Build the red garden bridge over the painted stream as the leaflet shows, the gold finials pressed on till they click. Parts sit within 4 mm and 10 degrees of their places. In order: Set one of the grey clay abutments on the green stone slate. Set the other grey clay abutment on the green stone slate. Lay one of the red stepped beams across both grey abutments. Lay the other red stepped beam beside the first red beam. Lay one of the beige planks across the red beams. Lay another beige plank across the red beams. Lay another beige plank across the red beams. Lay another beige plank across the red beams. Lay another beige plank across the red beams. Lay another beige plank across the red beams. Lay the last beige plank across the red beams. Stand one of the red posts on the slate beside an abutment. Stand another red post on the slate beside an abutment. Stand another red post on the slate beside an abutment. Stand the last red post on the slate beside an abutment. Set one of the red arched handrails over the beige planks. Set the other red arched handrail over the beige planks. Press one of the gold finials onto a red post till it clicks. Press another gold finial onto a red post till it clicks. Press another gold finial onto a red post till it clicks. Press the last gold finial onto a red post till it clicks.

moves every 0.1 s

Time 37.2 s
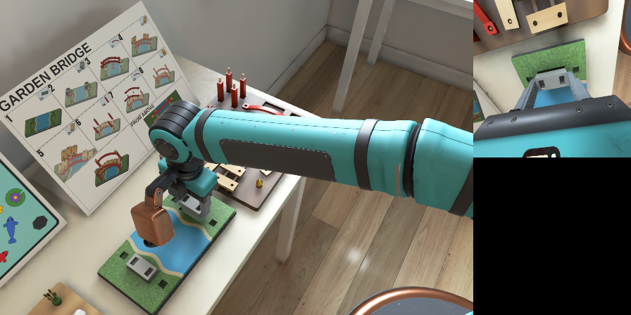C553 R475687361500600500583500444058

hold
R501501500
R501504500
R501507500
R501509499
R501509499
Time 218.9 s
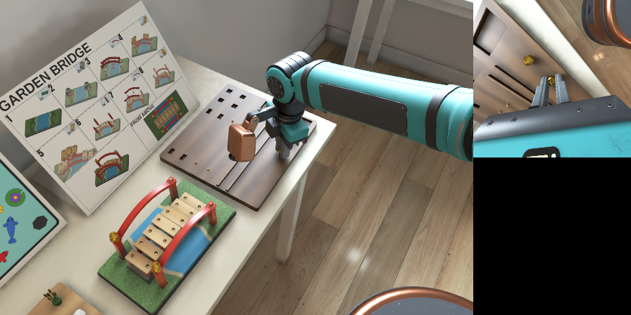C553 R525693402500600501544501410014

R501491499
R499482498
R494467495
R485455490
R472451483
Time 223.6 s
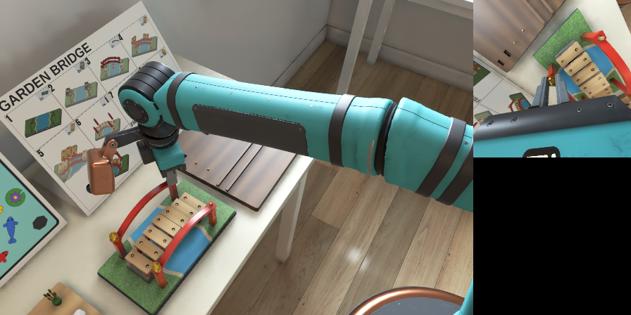C553 R464673368499600500544500410014

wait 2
R501501500
R501504500
hold
R501503499
hold
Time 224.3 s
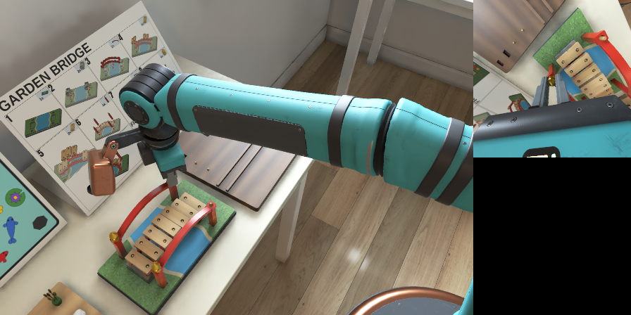C553 R464674368499600500544501410014

hold
hold
R501500499500500500510
R501500499500500500509
hold
hold
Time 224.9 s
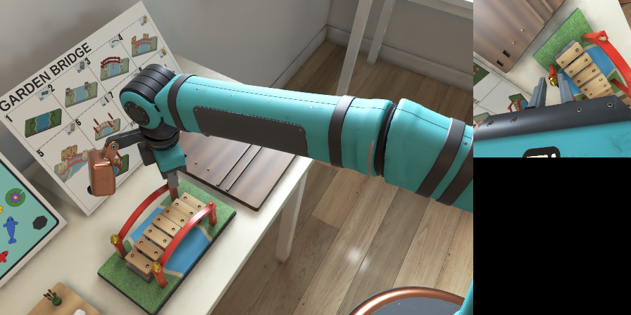C553 R464674368499600500544501410023

R500496500
R500488500
R507480504
R520472511
R535473521500500500500
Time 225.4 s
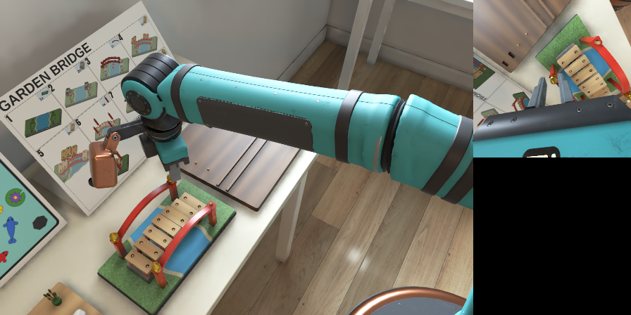C553 R467668370499600500544501410023

R548481530
R556491535
R559499537
R561502537500500499506
R560504537
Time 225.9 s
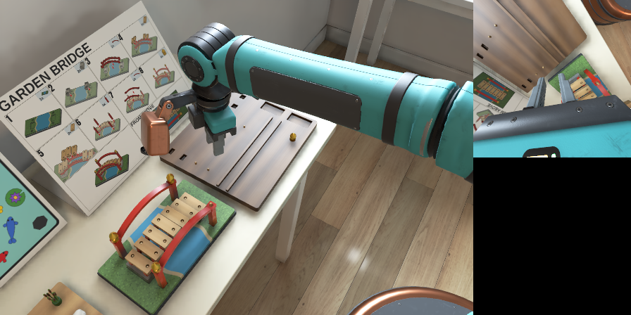C553 R489666385499600499544500410029

R561505538
R560506538
R560508538
R560509537501500500500
R558512535
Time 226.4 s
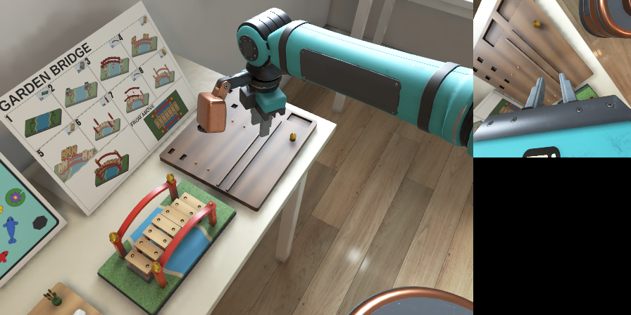C553 R513669401499600499544500410029

R554515533
R547519529
R539523524
R530525518
R521526512
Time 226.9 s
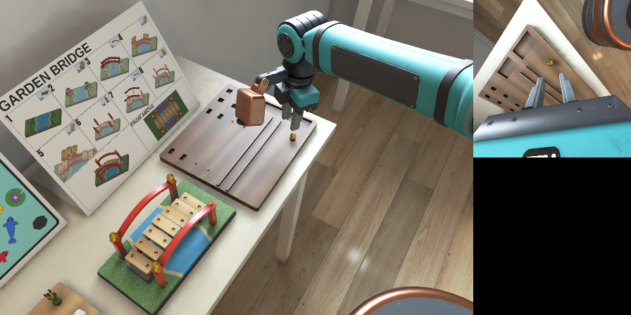C553 R530678412499600499544500410029

R513524507
R507519503
R503513501
R501507500
R501504499
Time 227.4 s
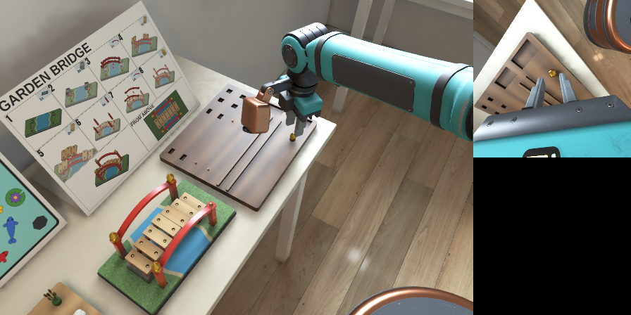C553 R532685414499600500544500410029

hold
hold
hold
R500502499
R500506498
R500513498
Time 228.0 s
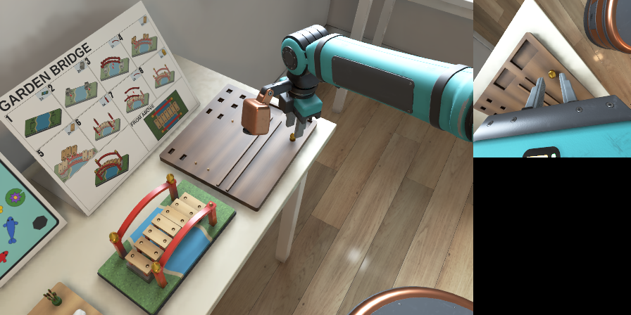C553 R533686414499600500544500410029

R501516498
R501516499
R501512499
R501507499
hold
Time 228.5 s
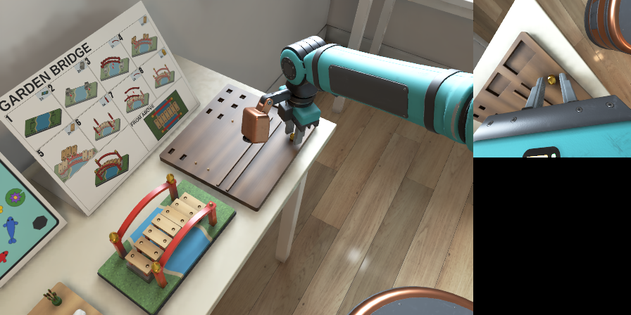C553 R533692413500600500544500410029

hold
R500499499500501500471
hold
hold
hold
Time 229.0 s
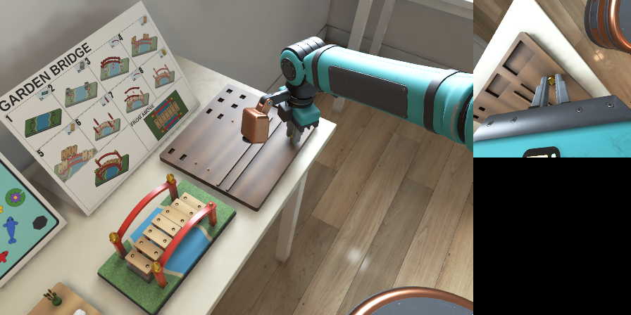C553 R533692413500600500544500410014

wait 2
R500491499
R499481498
R494465491
R488454482
R477450469
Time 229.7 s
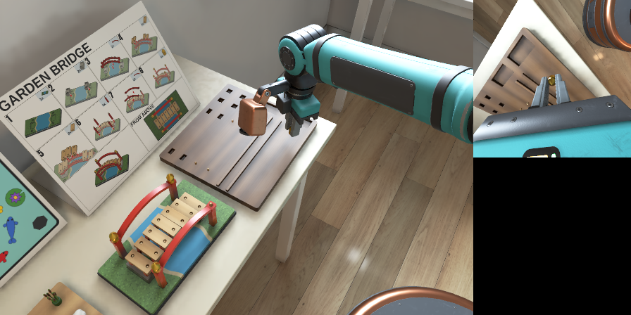C553 R530682411499600500544500410014

R468455459
R461464451
R458472446500499500500
R456480443
R455484442
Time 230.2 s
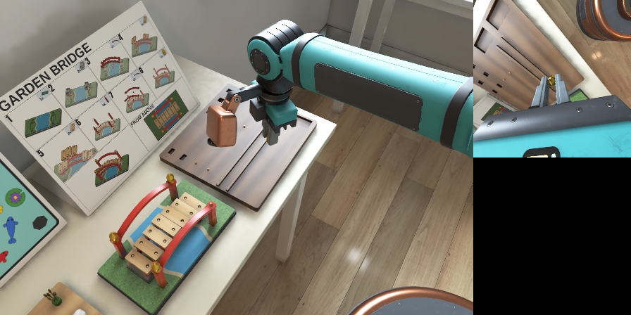C553 R514669390500600501544501410014

R454487441
R455488442
R456490443
R458492446
R462495451
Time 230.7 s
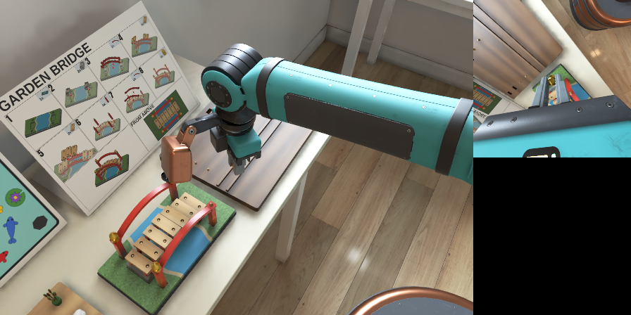C553 R496665367500600501544501410014

R466498456
R471502463
R476505469
R484509479
R491511488
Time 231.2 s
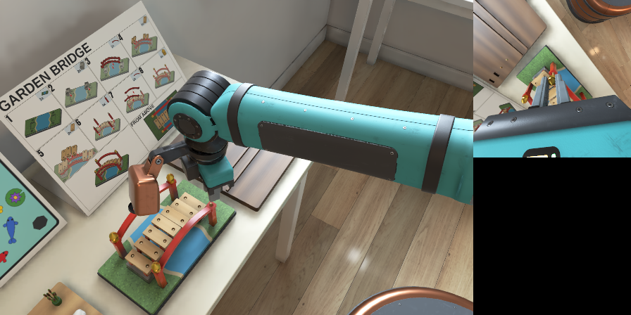C553 R486666354500600501544501410014

R497509495500500500500
R500506499
R501503500
hold
hold
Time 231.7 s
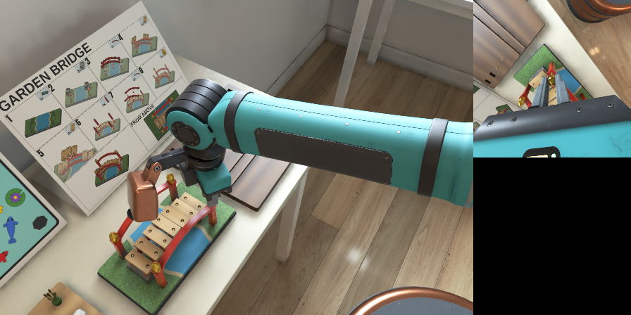C553 R485669354500600501544500410014

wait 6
R501501500
R501504500
R501507500
R501508499
R501508499
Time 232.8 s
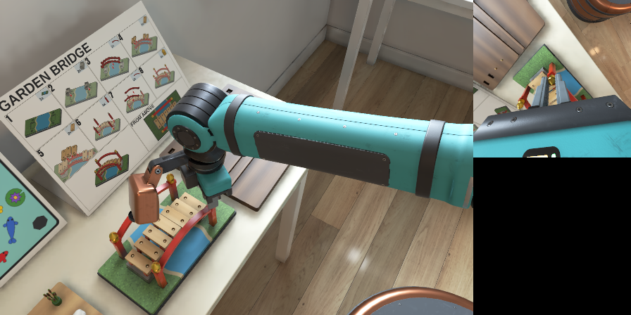C553 R486671354500600501544500410014

R501508499
R501508500
R501508500
R501508500
R501509499
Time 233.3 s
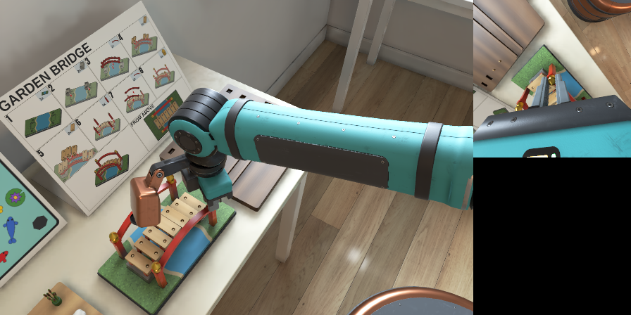C553 R486674354500600501544501410014

R501509499
hold
hold
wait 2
R501501500
R501496500
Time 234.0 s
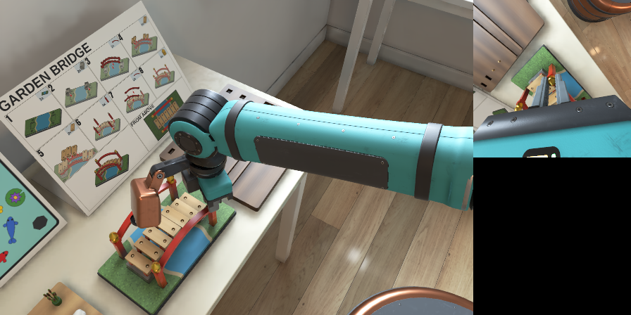C553 R486674354500600501544501410014

R501495500
R501494500
hold
hold
R501498499
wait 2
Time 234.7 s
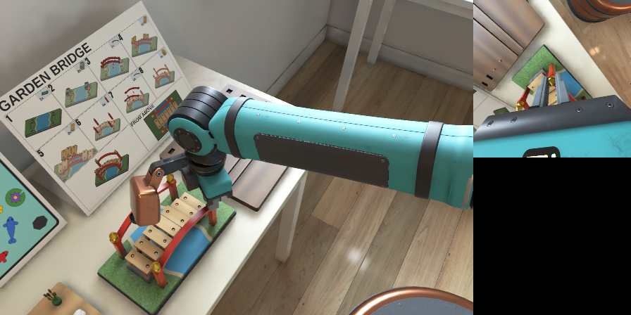C553 R486673354500600501544500410014

R501502499
R501505500
hold
hold
hold
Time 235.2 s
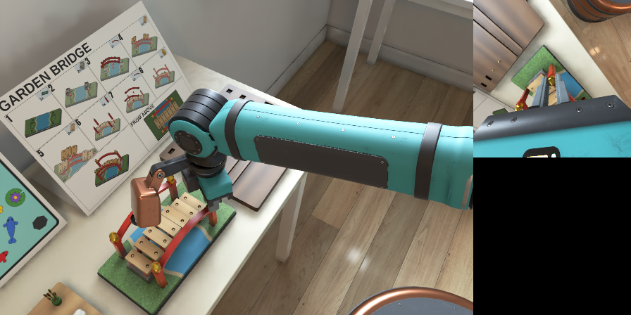C553 R486674354500600501544500410014

R500500499500500500510
R500500499500500500509
hold
hold
R501498500
R501492500
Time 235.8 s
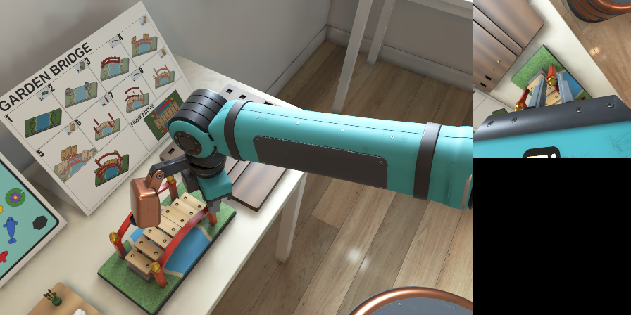C553 R486674354500600500544500410023

R502483499
R504467498
R509454495
R516446491
R523447488
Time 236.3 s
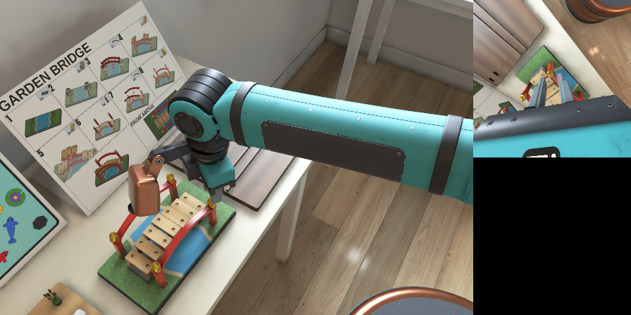C553 R488661353500600501544501410023

R523457488
R519469490500500500537
R511483494
R506492497
hold
